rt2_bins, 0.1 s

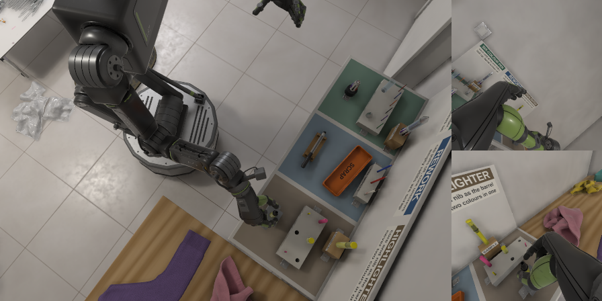R 545 -440 118, 72 13 -68, 11 -99 -6, 14, tips 15 26 125, 15 64 125, 7 45 65, -10 41 58, -22 40 53. L 438 69 325, -11 -99 13, -98 8 -18, 96, tips 15 12 123, 21 -106 124, 4 -106 125, -13 -107 122, -28 -104 102. Base. Camera 421 -550 1061, -6 27 -96, 98 20 0

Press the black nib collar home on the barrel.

0 128 128 128 128 128 128 223 128 129 128 128 128 128 128 128 126 128 128 128 129 127 130 128 128 128 128 128 128 0 128 128 128 128 128 128 128 128 128 128 128 128 128 128 128 128 128 128
